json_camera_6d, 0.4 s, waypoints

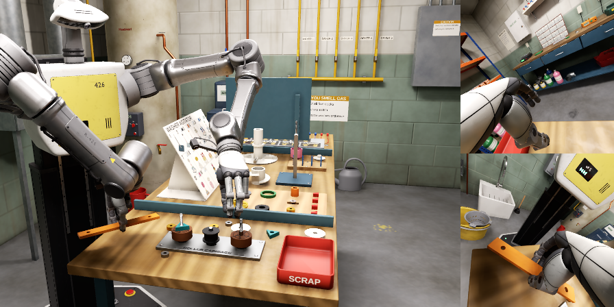R -301 191 1098, 1 96 26, -53 -22 82, 23, tips 15 31 134, 26 69 135, 7 70 135, -11 47 60. L -3 135 978, -1 100 -2, -27 1 96, 67, tips 12 -9 134, 26 -93 136, 7 -92 136, -11 -44 71. Base. Camera 1324, -1 -96 -26
{"right": {"position": [-0.301, 0.191, 1.098], "rotation": [-0.847, 0.147, -0.511, -0.531, -0.220, 0.818], "gripper": 0.023, "thumb": [0.015, 0.031, 0.134], "index": [0.026, 0.069, 0.135], "middle": [0.007, 0.070, 0.135], "ring": [-0.011, 0.047, 0.060]}, "left": {"position": [-0.003, 0.135, 0.978], "rotation": [-0.963, -0.018, -0.270, -0.271, 0.013, 0.963], "gripper": 0.067, "thumb": [0.012, -0.009, 0.134], "index": [0.026, -0.093, 0.136], "middle": [0.007, -0.092, 0.136], "ring": [-0.011, -0.044, 0.071]}, "base": [0.000, 0.000, 0.000]}

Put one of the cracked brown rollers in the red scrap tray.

{"right": {"position": [-0.302, 0.191, 1.098], "rotation": [-0.847, 0.146, -0.511, -0.531, -0.220, 0.818], "gripper": 0.008, "thumb": [0.015, 0.051, 0.128], "index": [0.025, 0.059, 0.132], "middle": [0.006, 0.060, 0.131], "ring": [-0.011, 0.046, 0.061]}, "left": {"position": [0.027, 0.133, 1.012], "rotation": [-0.945, 0.067, -0.320, -0.324, -0.081, 0.942], "gripper": 0.067, "thumb": [0.012, -0.009, 0.134], "index": [0.026, -0.093, 0.136], "middle": [0.007, -0.092, 0.136], "ring": [-0.011, -0.044, 0.071]}, "base": [0.000, 0.000, 0.000]}
